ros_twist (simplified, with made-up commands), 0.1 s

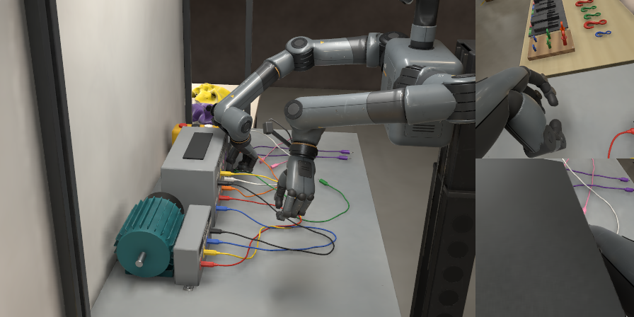R 571 -78 38, 33 7 -94, -58 -77 -26, 9, tips 17 28 108, 26 65 109, 6 44 74, -13 40 66. L 410 471 202, 37 -5 -93, 29 -94 17, 10, tips 17 -28 108, 26 -65 109, 6 -44 75, -13 -41 67. Base. Camera 388 1640 847, 9 -91 -40, -99 -11 1

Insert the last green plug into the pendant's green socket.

right_twist: {linear: {x: -0.166, y: -0.004, z: 0.093}, angular: {x: -0.06, y: -0.01, z: -0.13}}
right_gripper: {position: 0.011}
right_thumb: {thumb_x: 0.000, thumb_y: 0.000, thumb_z: 0.000}
right_index: {index_x: 0.000, index_y: 0.000, index_z: 0.000}
right_middle: {middle_x: 0.000, middle_y: 0.000, middle_z: 0.000}
right_ring: {ring_x: 0.000, ring_y: 0.000, ring_z: 0.000}
left_twist: {linear: {x: 0.000, y: 0.000, z: 0.000}, angular: {x: 0.00, y: 0.00, z: 0.00}}
left_gripper: {position: 0.010}
left_thumb: {thumb_x: 0.000, thumb_y: 0.000, thumb_z: 0.000}
left_index: {index_x: 0.000, index_y: 0.000, index_z: 0.000}
left_middle: {middle_x: 0.000, middle_y: 0.000, middle_z: 0.000}
left_ring: {ring_x: 0.000, ring_y: 0.000, ring_z: 0.000}
cmd_vel: {linear: {x: 0.000, y: 0.000}, angular: {z: 0.00}}
